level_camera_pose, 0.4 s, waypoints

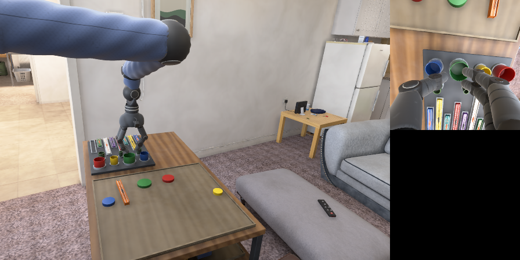R -273 522 1108, -4 100 -1, -90 -4 -44, 30, tips 0 -27 177, 15 25 178, -15 26 178. Base. Camera 616, 2 35 94, 100 -5 0
R432631527496600499410496456030t500500500i500500500m500500500 B500500500

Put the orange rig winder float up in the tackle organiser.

R435631489498600499410498456030
